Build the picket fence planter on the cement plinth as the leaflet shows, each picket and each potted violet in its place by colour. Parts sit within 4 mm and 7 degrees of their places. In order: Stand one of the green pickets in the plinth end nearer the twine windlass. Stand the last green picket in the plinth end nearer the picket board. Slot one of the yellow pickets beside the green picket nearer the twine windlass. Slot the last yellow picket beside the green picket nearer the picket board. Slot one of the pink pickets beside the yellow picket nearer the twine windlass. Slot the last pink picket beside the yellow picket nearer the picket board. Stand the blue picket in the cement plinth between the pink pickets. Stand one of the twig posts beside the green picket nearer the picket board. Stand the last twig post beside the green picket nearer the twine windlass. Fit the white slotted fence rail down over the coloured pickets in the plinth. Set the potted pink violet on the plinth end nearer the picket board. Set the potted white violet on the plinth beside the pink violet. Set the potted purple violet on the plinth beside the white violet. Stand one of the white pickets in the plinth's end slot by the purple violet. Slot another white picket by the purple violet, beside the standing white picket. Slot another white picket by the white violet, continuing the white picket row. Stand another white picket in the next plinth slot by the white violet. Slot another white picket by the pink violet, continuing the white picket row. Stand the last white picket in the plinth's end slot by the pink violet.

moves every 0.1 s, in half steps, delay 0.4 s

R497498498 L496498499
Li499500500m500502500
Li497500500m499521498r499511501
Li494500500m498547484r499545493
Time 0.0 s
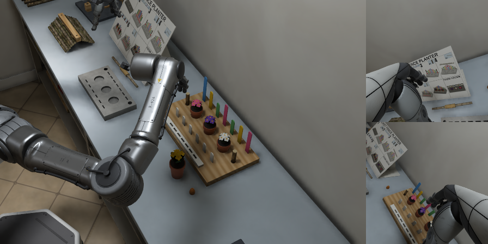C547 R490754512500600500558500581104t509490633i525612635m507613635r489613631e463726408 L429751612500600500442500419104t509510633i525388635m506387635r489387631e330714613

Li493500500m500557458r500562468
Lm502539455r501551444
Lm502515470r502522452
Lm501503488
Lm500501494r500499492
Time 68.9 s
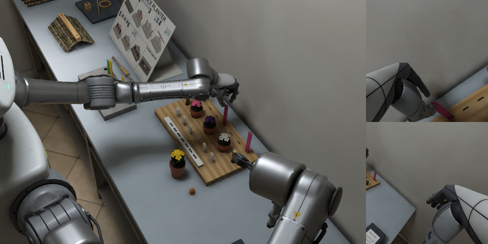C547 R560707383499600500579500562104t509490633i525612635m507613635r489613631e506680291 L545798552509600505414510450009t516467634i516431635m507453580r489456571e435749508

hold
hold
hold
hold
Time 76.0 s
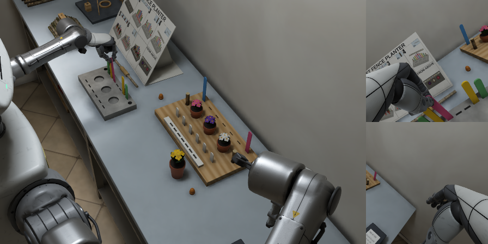C547 R560707383500600500579500562104t509490633i525612635m507613635r489613631e506679291 L429798611515598509416517449000t518453633i518441635m507452568r489454560e343756528

L503508502498500506500t504462477
L503506502499500504500t504462477
L502504501498500503500t504462477
Lt504462478
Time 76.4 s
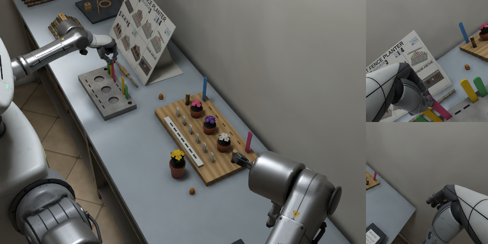C547 R560707383500600500579500562104t509490633i525612635m507613635r489613631e506679291 L429800611514599508416516449000t518453633i518441635m507452568r489454560e345757529

L498498499t504462478
Lt504462478
Lt504462478
Lt504462478
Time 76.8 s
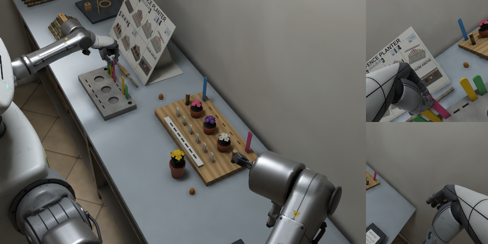C547 R560707383500600500579500562104t509490633i525612635m507613635r489613631e506679291 L430802612511599506415512448000t518453633i518441635m507452568r489454560e347756530

Lt504462478
Lt504462478
Lt504462478
Lt504462478
Lt504462478
Lt504462478
Lt502474487i506530484
Lt500494498i501508498
Lt500500499i500499500
Lt500500499
Lt500500499i500499499
hold
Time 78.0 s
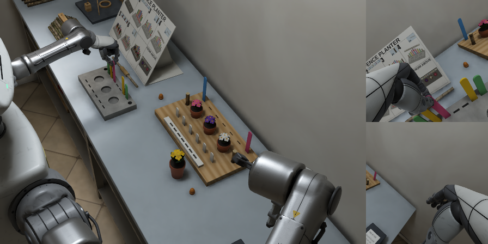C547 R560707383500600500579500562104t509490633i525612635m507613635r489613631e506679291 L430802612510599506415512448000t518454633i518441635m507452568r489454560e347756530

L498494499t500502500i500497500
L498480499t498510501i499492500m500502503r500502504
L498462499t498512501i499491500m500503505r500501506
L500450497t499508500i499495500m500501507r500501506
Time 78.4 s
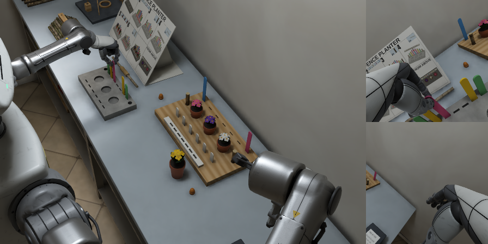C547 R560707383500600500579500562104t509490633i525612635m507613635r489613631e506679291 L430802612510599506415512448000t518456633i518439635m507452568r489454560e347756530

L505442494t499503500i499500500r500501506
L518430486m500500504r500501505
L538426473m500500502
L561444455m500500502
